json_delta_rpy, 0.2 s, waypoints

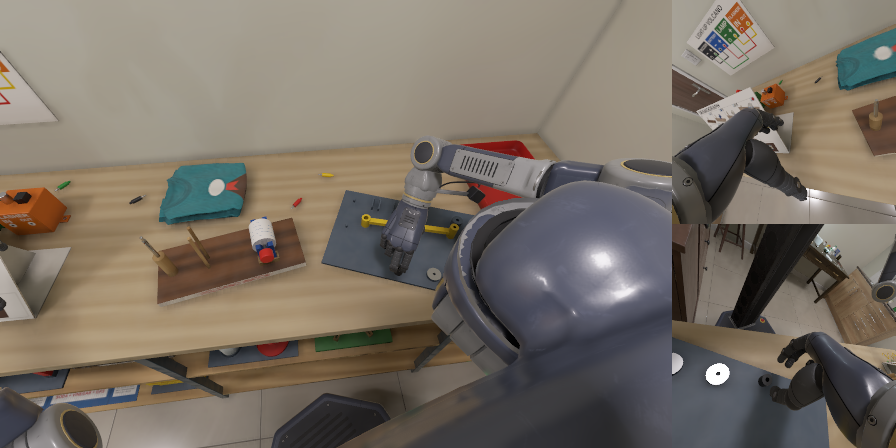R 292 -370 80, 0 0 -100, -48 88 0, 38, tips 15 21 124, 24 74 126, 6 73 125, -10 40 66, -22 39 60. L 572 264 259, 0 0 -100, -100 0 0, 96, tips 15 12 123, 21 -106 124, 4 -106 125, -13 -107 122, -28 -104 102. Base. Camera 94 -44 676, 49 -34 -80, -57 -82 0

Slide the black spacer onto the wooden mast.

{"right": {"position": {"x": -0.3, "y": 0.2, "z": -2.9}, "thumb": {"thumb_x": 0.1, "thumb_y": 0.0, "thumb_z": 0.0}, "index": {"index_x": -0.8, "index_y": 0.6, "index_z": 0.2}, "middle": {"middle_x": 0.2, "middle_y": -0.2, "middle_z": 0.2}, "ring": {"ring_x": 0.0, "ring_y": 0.0, "ring_z": -0.1}, "little": {"little_x": 0.4, "little_y": 0.1, "little_z": -0.6}}, "left": {"position": {"x": -0.1, "y": 0.2, "z": 0.0}, "rotation": {"roll": -0.1, "pitch": 0.0, "yaw": 0.0}}}
